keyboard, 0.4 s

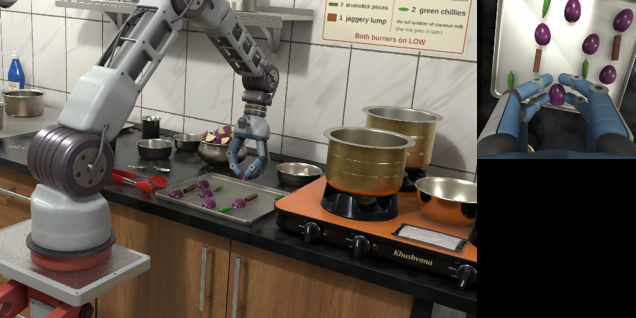R 47 450 1493, -10 96 -27, -93 0 37, 7, tips 18 -13 145, 18 10 144, -18 20 146, -18 -19 146. Camera 509, 2 27 96, 100 -6 0

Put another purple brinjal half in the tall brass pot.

> r7 x1
